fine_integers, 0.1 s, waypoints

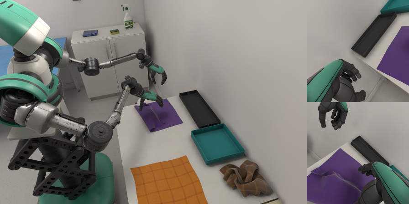R 552 5 80, 1 0 -100, 99 15 1, 96, tips 15 -12 123, 21 105 124, 4 106 126, -13 106 121, -28 104 102. L 658 216 89, -1 0 -100, -94 34 0, 31, tips 15 -24 124, 21 -70 125, 4 -70 125, -12 -71 121, -28 -73 109. Base. Camera 403 -846 802, 15 77 -63, 97 -24 -5
55225,492,7958,20519,23760,99,9600,1461,-1249,12276,2123,10507,12445,425,10569,12563,-1269,10647,12139,-2794,10391,10233,65839,21590,8940,17972,-25719,-50,3135,1472,-2377,12432,2099,-7011,12534,387,-7014,12512,-1245,-7057,12137,-2774,-7273,10925,0,0,0

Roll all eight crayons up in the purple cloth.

54831,886,7452,20315,23963,77,9600,1461,-1274,12340,2132,10588,12441,429,10590,12560,-1263,10650,12127,-2788,10409,10222,65808,21510,8891,17971,-25717,-52,3142,1483,-2352,12434,2095,-6971,12531,390,-7001,12509,-1242,-7044,12133,-2767,-7251,10926,-2,4,0
